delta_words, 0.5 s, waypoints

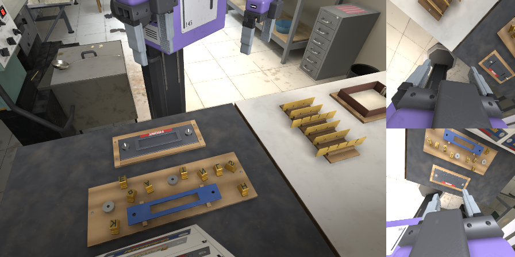R -77 206 410, 0 100 0, -67 0 -74, 55. L 176 296 634, 0 100 0, -68 0 -73, 94. Base. Camera 526, -1 71 70, 100 1 0

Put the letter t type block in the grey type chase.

R right 18 down 103 near 29 ccw 23 close 25 L left 1 up 1 tipaway 0 B500500500
